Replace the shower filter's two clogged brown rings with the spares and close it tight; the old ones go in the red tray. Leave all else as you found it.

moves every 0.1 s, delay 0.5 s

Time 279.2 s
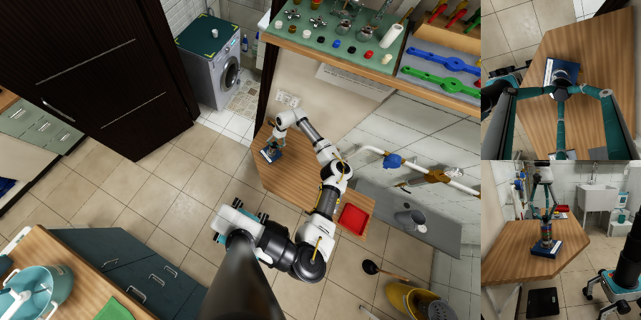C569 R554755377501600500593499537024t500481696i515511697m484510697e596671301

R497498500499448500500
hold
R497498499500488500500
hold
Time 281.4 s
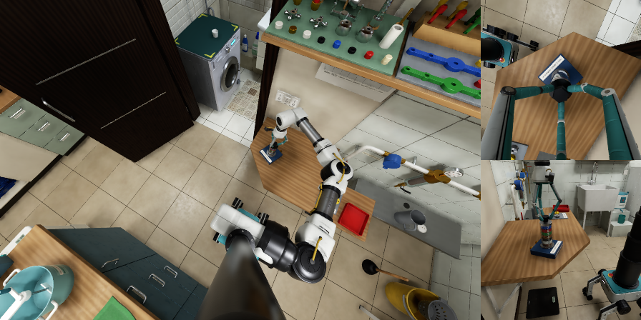C569 R554755378500600500571500571031t500478696i518512697m481512698e597672300

R499499499500574500500t500502500
R498499499500574500500i496499499m502495499
R498499499500575500500
R498500499500575500500
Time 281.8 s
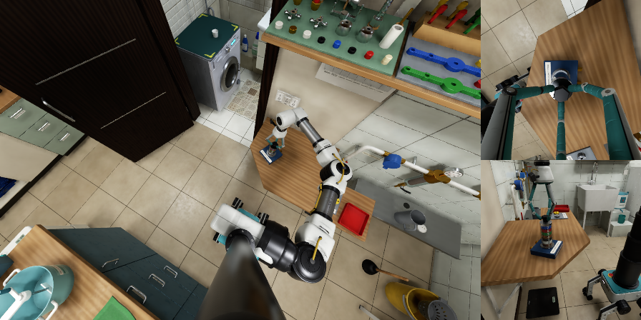C569 R554755377500600500600500498031t500479696i519513697m481512698e597673300

R498499499500575500500i495498498m502496499
R498499500500574500500
R498499500500574500500t500503499
R498499500500574500500i495498499e497510499
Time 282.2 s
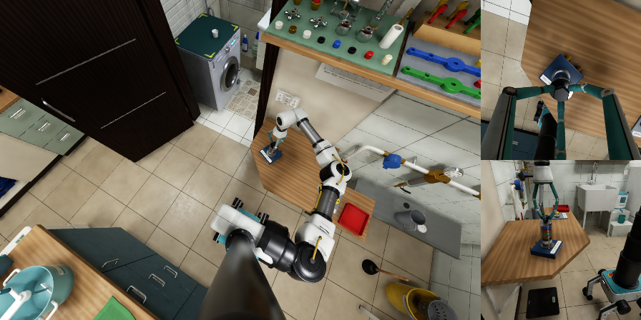C569 R554755378500600500568500427031t500479697i519513698m481511698e597674300

R498499499500574500500i494498499
R498499499500575500500t500503499m502498500
R498499500500575500500
R498499500500575500500i494498498
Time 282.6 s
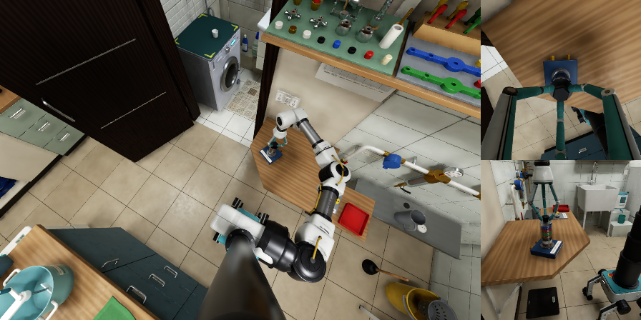C569 R554755377500600500494500400030t500479697i518513697m481510698e597676299

R498499500500574500500t500504498m503499499
R498499500500574500500
R498499500500574500500
R498499500500571500500t500503500i491494498m510495497
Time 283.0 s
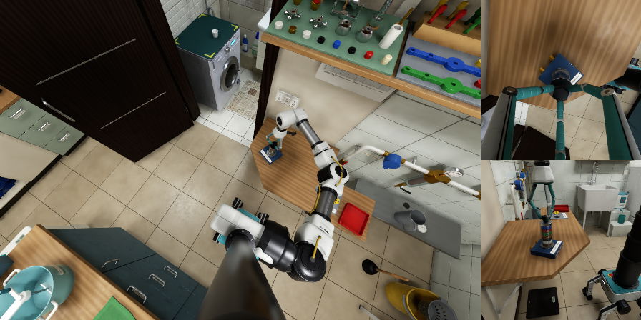C569 R554755377500600500424500435030t500479697i518512698m481509698e596678299

R498499500500552499500t500523493i469480486m534482485
R498498500500528499500t500541482i449469468m554471467
R499498499500503499500t500545479i446468464m556469463
R498498499500483500500t500537484i454473473m548474472
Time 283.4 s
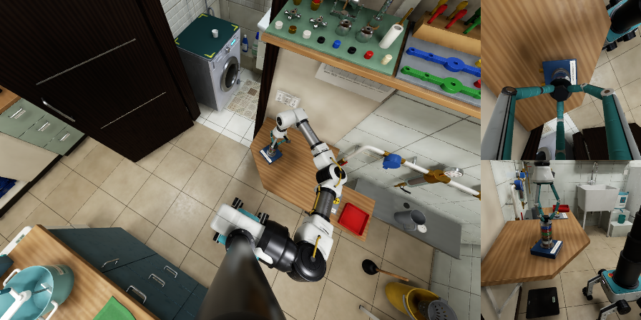C569 R554755378500600500400500510030t500479696i517512697m481509698e595681299

R498498499500463500500t500531488i460476478m543477477
R499498500500447500500i462474479m544478477
R499498500500436500500t500532488m546480477
R499498500500430500500t500534486i460472476m548479474
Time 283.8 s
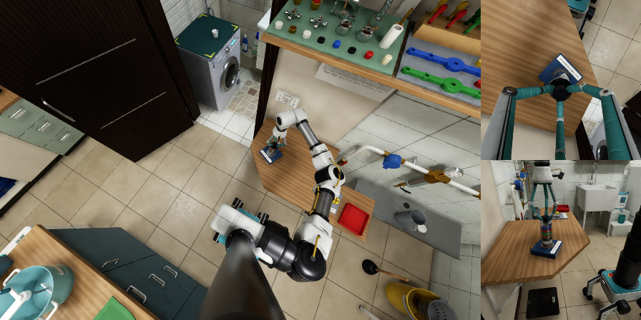C569 R554755378500600500425500566026t500480696i516510697m483508698e595683298

R499498500500428500500t500539483i455469471m553475469
R499498501500427499500t500544479i450466465m558472463
R499498501500427499500t500546477i447464462m560471460
R498498501500428499500
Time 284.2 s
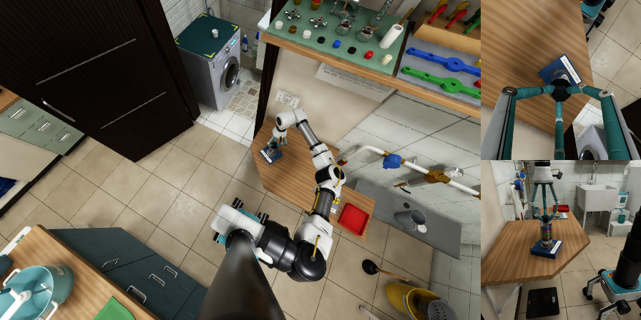C569 R553755377500600500409500542025t500480696i513511697m482506698e595682298

R498498501500428500500t500545478
R498498501500428500500
R497498501500427500500
R497498501500427500500i448462462m561471460
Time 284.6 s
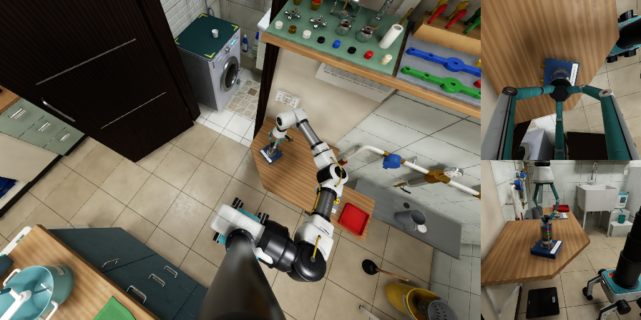C569 R554755377500600500405500468025t500480696i514511697m482506697e596679299

R497498501500427500500
R497498500501427500500
R497498500501427500500
R497498500501427500500
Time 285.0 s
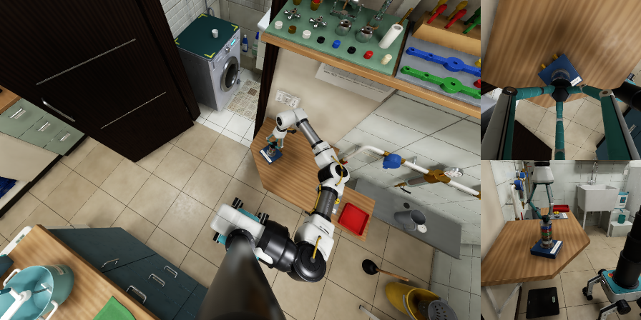C569 R554755377500600500455500410025t500481695i514512697m482507697e596677299

R496498500500427500500
R496498500500427500500
R497498499500428500500i449461462m561472460
R497498499500428500500
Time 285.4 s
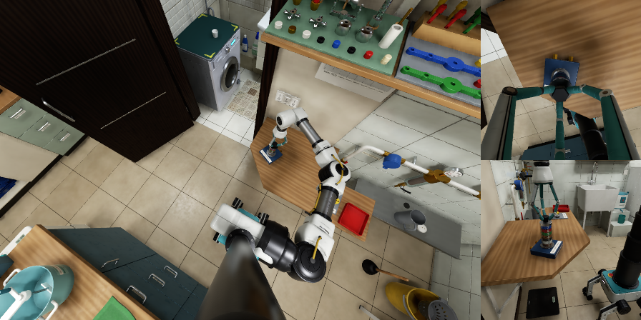C569 R554755377500600499532499405024t500481695i514512697m482507697e596675300

R497498499500428500500
R497498499500427500500
R497498499500427501500
R497498499500427501500
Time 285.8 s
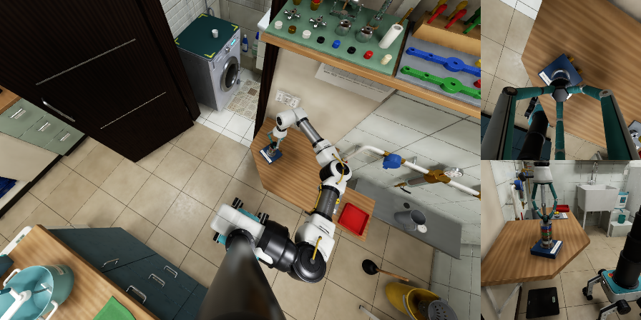C569 R554755378500600500590499455024t500481695i514512697m482507697e596673300

R497498499500427500500
R498498499500427500500
R498498499499428500500
R498498499499431500500
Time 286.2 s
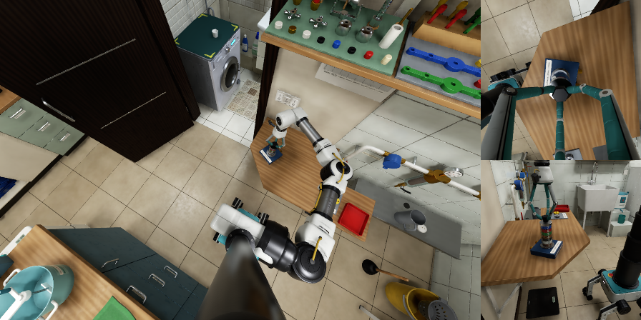C569 R554755378501600500595499531024t500481695i514511697m483507697e596671300

R498498499499449500500
Rt500539483i456464469m555476467
R498498499500488500500t499532488i464468477m548481476
Rt499533487i462467476m549480474
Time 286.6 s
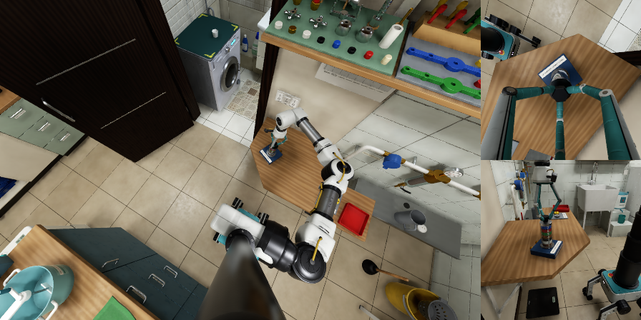C569 R553755378501600501545499589024t500481695i514511697m482507697e597670300

R498498499t499538484i456465470m554476469
Rt500543480i450463464m558473463
Rt500523492i472480486m532485486
R498498499500501500500t500499500i499500500m500500501
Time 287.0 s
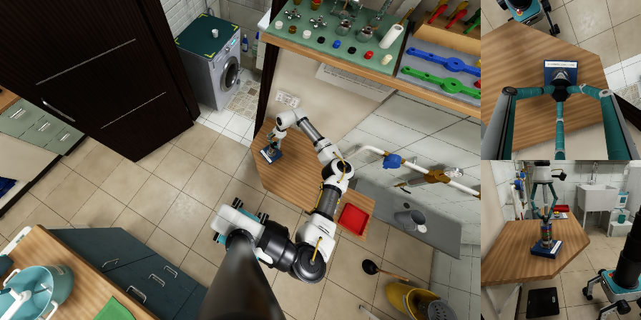C569 R554755377500600500485500599024t500481695i514511697m483507697e597669300

Ri501500500m499500500
Rt500499500i501500500m499501500
R498499499499513500500t500499500
R498499499500534500500e499506500
R498499499500555500500m501500499
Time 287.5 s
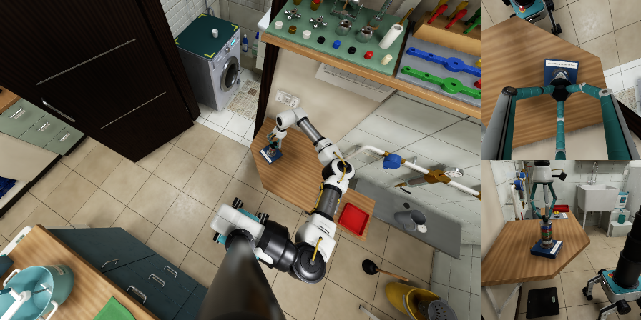C569 R554755378500600501482500598025t500480696i516510697m484508698e597669300

R499499499500568500500t500501500
R499499499500572500500m502497499
R499499499500574500500
R499499499500574500500t500501499m502496499
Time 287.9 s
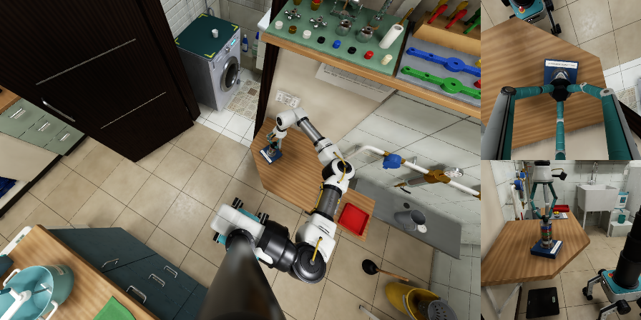C569 R554755378500600500485500599031t500477696i518511698m480510698e597669300

R499499499500575500500m502495499
R498499499500575500500t500501499
R498499499500575500500i498500499
R498499499501574500500t500501500m503495499
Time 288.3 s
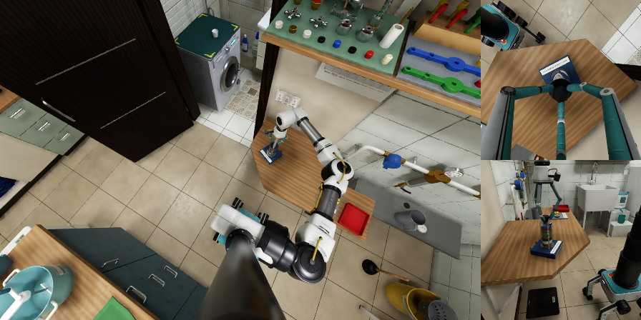C569 R554754377500600500546500589032t500477696i518510698m480512698e597671300

R498499499501574500500m503495499
R498499500501574500500t500500501m503495499
R498499500500575500500i497499499
R498499500500575500500i496499499m503495498
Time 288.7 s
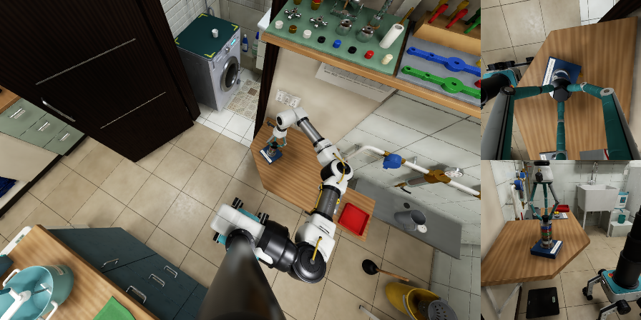C569 R554754377500600500596500528032t500477696i519511698m481511698e597672300

R498499500500575500500m503495499
R498499500500575500500
R498498500500574500500e498510498
R498498500500574500500
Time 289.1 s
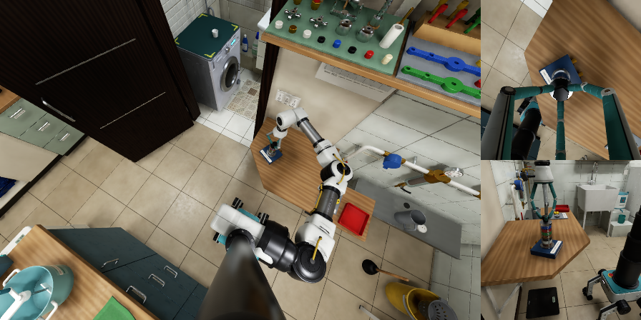C569 R554754377500600500587500450031t500478696i519511698m481510698e597673300

R498498500500574500500i495498499
R498499500500575500500
R499499500500575500500
R499499500500575500500
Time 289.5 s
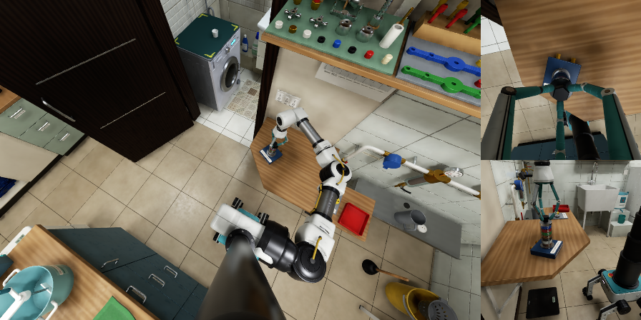C569 R554754377500600500524500403031t500478696i519512697m481509698e597674300

R499499500500575500500t500500499i495498499m503498498
R499499500500575500500
R499498500500574500500i495498499m503499498
R499498500500562499500t500512498i479489493m522490493
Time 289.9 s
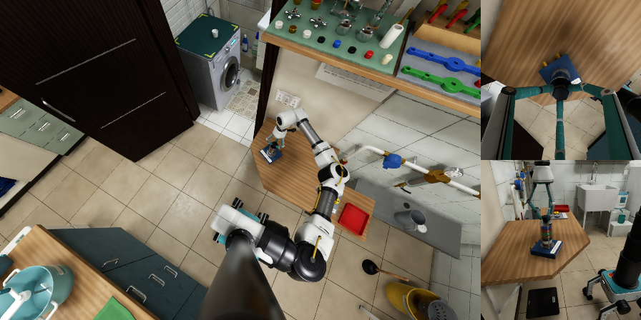C569 R554755377500600500447500415030t500477696i519511698m481508698e596677299

R499498499500540499500t500532490i457476478m544477478
R499499499500515500500t500546479i441467460m560467460
R499499499500493500500t500542480i445469463m556469463
R499498499500473500500t500534486i453472472m548474472
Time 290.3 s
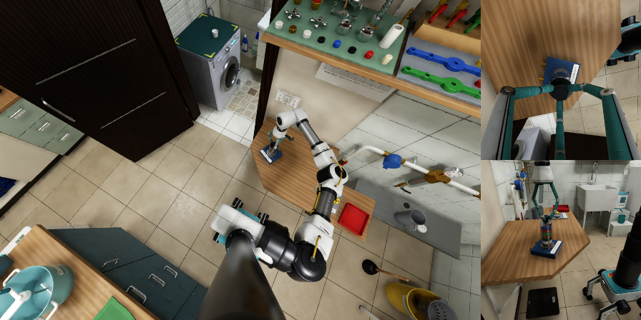C569 R554755377500600500402500480030t500477696i518511698m481508697e596680299

R498498499500454500500t500529489i460474478m544478477
R499498500500441499500i462473478
R499498500500432500500t500534486i457469473m552477471
R499498500500429499500t500539483i451467467m557474465
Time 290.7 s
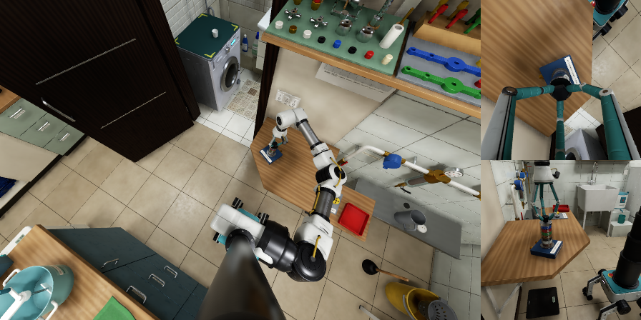C569 R554755377500600500405500532025t500480696i516510697m484507697e595681298

R499497501500428500500t500544479i446464461m561471459
R498497501500428499500t500543479
R498497501500428500500i447463461
R497497501500428499500m562471459
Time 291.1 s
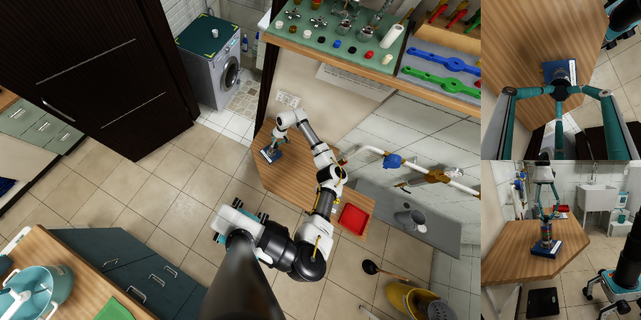C569 R554755377500600500400500494025t500480696i514511697m482505697e596680298

R497497501500428500500
R497497500500428500500
R497497500500427500500
R497497500501427500500t500542480i447461461m562472459
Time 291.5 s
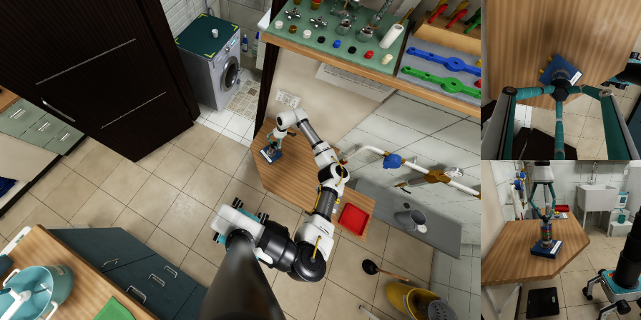C569 R554755377500600500432500426024t500481695i514512697m482506697e596677299

R497496500501427500500
R497496500501428500500
R497496500500428500500
R497496500500428500500
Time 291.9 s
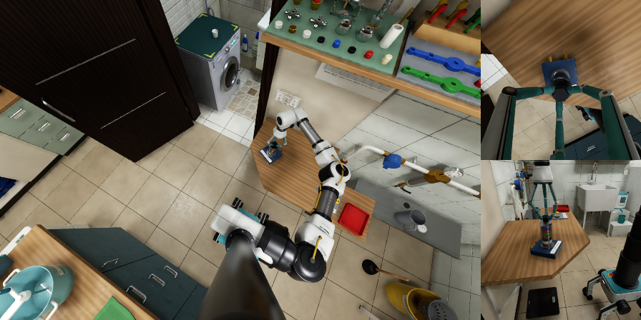C569 R554755377500600500503500400024t500481695i514512697m482506697e596675300

R497496500500428500500
R497496499500428500500
R497496499500427500500i448461460
R497496499500427500500
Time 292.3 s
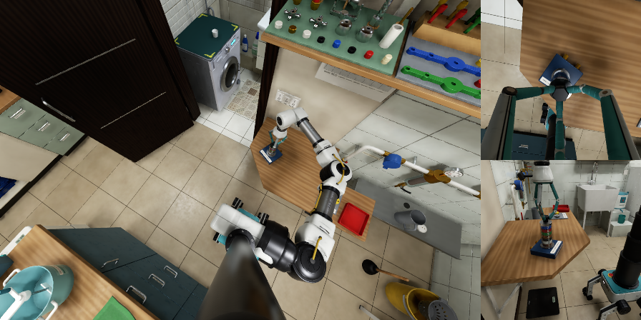C569 R554754377500600500573500432024t500481695i514511697m482507697e597673300

R497496499500427500500
R497496499500428501500
R497496499500428501500
R498496499500428500500i448460460m563473458
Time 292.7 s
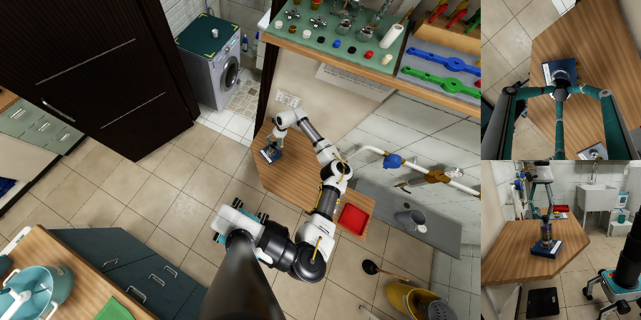C569 R554754377501600500600499503024t500481695i514511697m482507697e596672300

R498495499500428500500
R498495499500439500500
R498496499500460500500
hold
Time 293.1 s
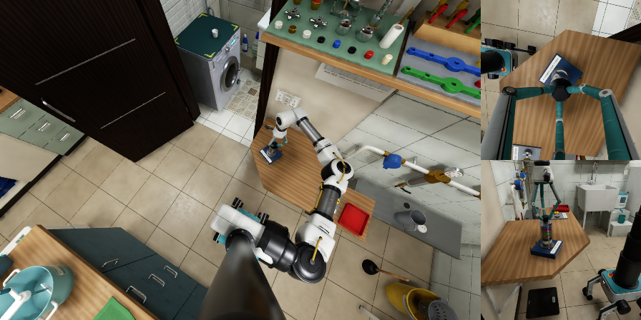C569 R554754377501600500569499573024t500481695i514511697m482507697e597670300

hold
Rm561472459
hold
R498499499
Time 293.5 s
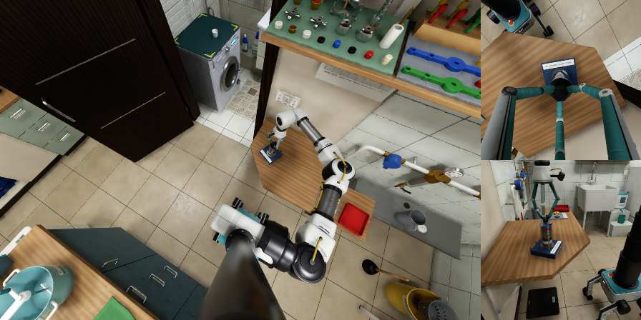C569 R554754377500600500500500600024t500481695i515510697m483507697e597669300

hold
hold
hold
hold
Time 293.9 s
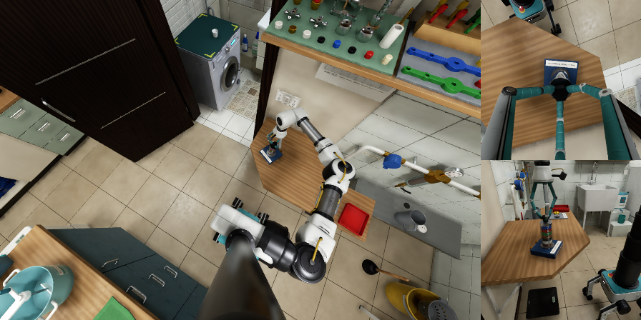C569 R554754377500600501483499598024t500481695i515510697m483507697e597669300

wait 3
Rt499540481i447465462m558471462
R498497499t500520493i473480487m531486487
R498496499499501500500t500499500i500500501m500500501
R498496499i501500500m500501500
R498496499499505500500t500499500i501500500m500501500
R498497499500523500500m501500499
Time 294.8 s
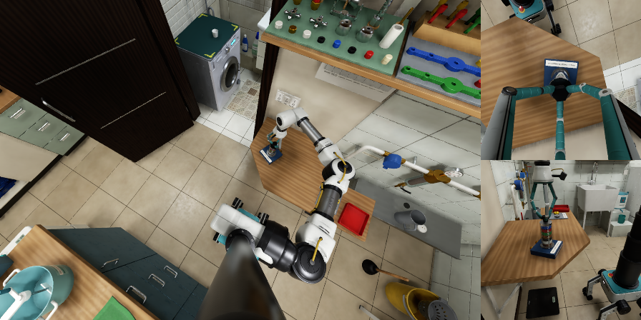C569 R554754377500600501483499598024t500481695i515510697m483507697e597669300

R498498499500545500500
R499499499500563500500
R499499499500571500500i500500499
R499499500500574500500m503497498
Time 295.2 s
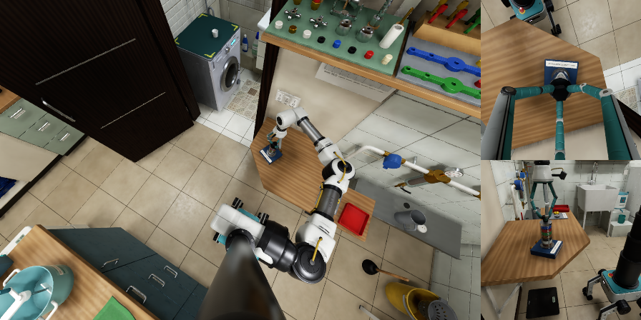C569 R554754377500600500483500599030t500478696i517511698m480509698e597669300

R499498499500575500500i499500499m503496498
R499498499500576500500
R498498499500576499500m503495499
R498498499500576499500
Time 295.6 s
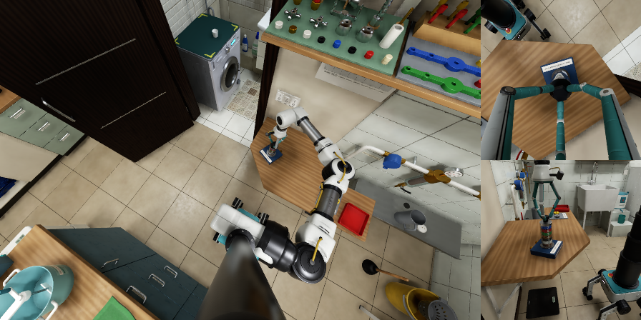C569 R553754377500600500529500596031t500478696i518511698m480511698e597669300

R498499499500576499500i497500500m503495499
R498499499501576500500
R498499499501576500500m503495499
R498499499501576500500i497499499
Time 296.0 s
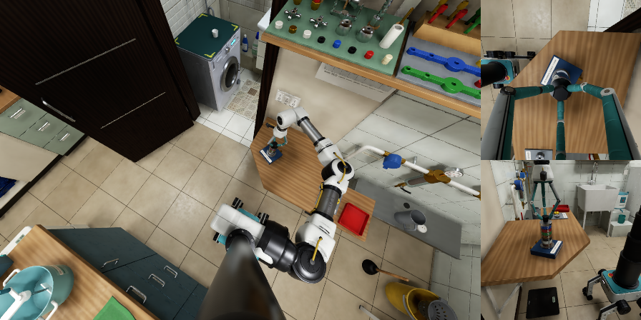C569 R554754377500600500589500545031t500478696i518511697m480511698e597670300

R498498500500575500500i496498499m504495499
R498498500500575500500
R498498500500576500500
R498499500500576500500m503496498
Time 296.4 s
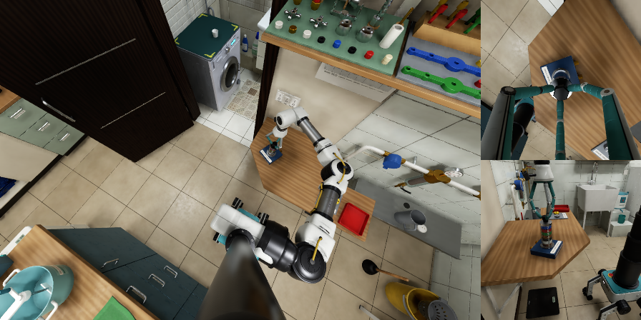C569 R554754377500600500594500465031t500478696i519512698m481509698e597671300

R498499500500576500500i495498498
R499498500500576500500m503496498
R499498500500576500500e499509498
R499498500500576500500i494498498
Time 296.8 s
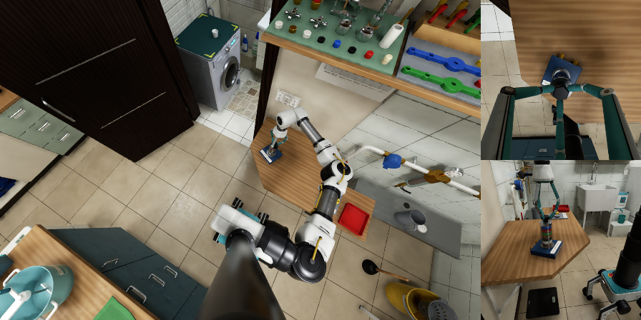C569 R554754377500600500539500408030t500478696i519511698m481508698e597672300

R499498500500576500500m504497498
R499498499500575499500
R499498499500575499500t500501499
R499498499500575500500
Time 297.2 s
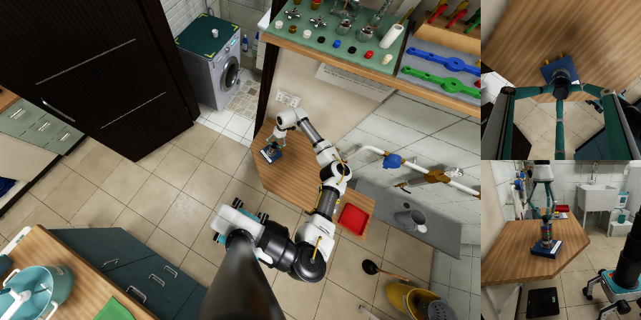C569 R554754377500600500459500409030t500478696i518511698m481508697e597674300

R499498499500572500500t500501501i491495498m510497498
R499498499500553500500t500521495i469482487m534484487
R499498499500529500500t500540484i449470469m554472469
R499499499500503500500t500545478i442467460m559468459
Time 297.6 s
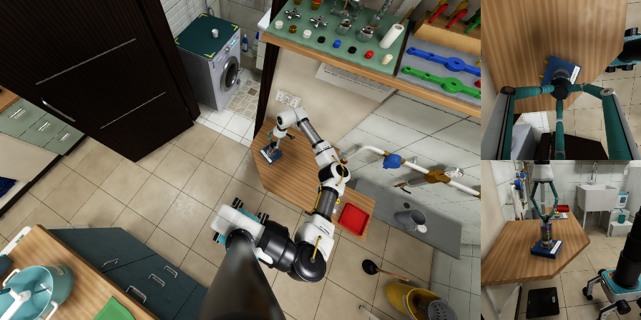C569 R554753377500600500406500467030t500478696i518511697m481508697e597676299

R499498499500484500500t500541481i446469464m556470463
R499498499500463500500t500533486i454472473m548475472
R498498500500446499500m550476471
R499498500500434499500t500531488i461471476m549479474
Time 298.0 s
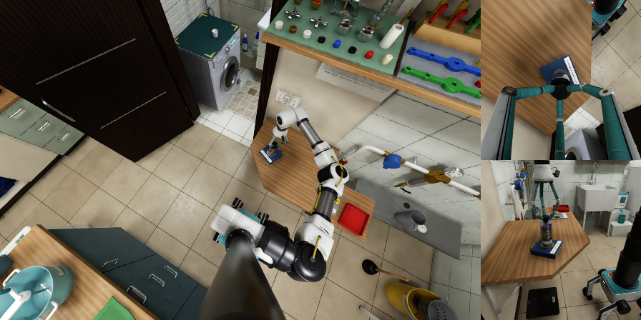C569 R554753377500600500407500536026t500479696i516510697m482507698e596678299

R499497501500429499500t500536485i456467471m555477468
R499497501500427500500t500541481i451464465m560474462
R499497501500426500500t500543479i448463462m562473459
R498497501500426500500
